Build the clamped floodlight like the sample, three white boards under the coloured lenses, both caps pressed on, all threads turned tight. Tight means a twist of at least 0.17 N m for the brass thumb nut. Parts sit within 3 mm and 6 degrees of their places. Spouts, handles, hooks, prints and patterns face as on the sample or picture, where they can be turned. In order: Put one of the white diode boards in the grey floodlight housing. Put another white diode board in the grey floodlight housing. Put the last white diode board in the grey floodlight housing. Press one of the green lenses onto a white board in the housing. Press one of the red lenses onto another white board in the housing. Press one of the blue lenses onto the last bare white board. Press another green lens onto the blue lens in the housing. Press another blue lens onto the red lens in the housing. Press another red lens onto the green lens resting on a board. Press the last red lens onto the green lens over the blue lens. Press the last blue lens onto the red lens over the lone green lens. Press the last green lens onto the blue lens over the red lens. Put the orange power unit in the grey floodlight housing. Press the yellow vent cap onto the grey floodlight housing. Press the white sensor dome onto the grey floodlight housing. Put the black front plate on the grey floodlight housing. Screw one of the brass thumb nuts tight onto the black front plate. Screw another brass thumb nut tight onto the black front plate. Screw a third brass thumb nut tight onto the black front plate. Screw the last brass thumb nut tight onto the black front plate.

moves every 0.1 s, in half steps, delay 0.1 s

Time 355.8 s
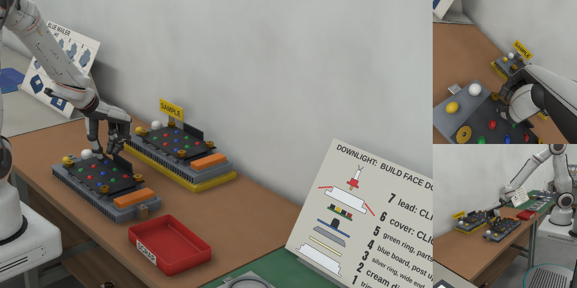C525 R423706690500600500558499581023t522544676i534589678m509588677r486557594l469556584e382569592

R476498502
R468494497
R469496508t504501501i500501500
R474498521t505502501
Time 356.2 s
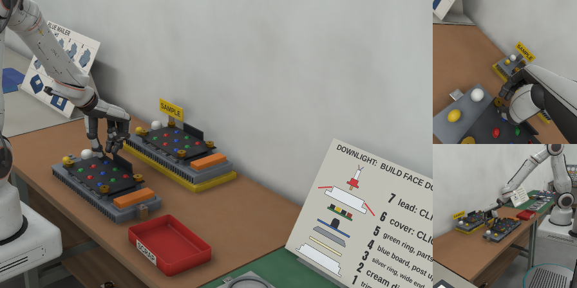C525 R420706693501600500558500581024t518542676i534588678m509589678r486557594l469556584e382570594

R482498527500502500500t504503500
R495498530t504506499
R492498518
R468496485t500505499
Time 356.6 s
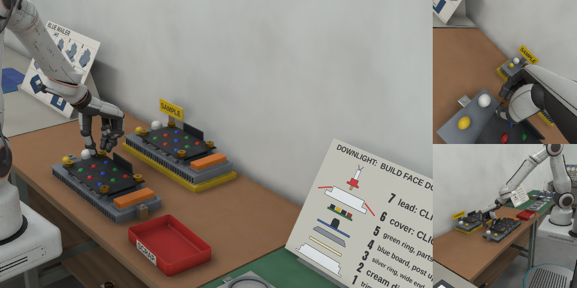C525 R416706699501600499559500581026t523541677i533589678m509589678r486557594l469556584e381571598

R460494464t499501499
R493494471t498499500
R527500485
R537506485
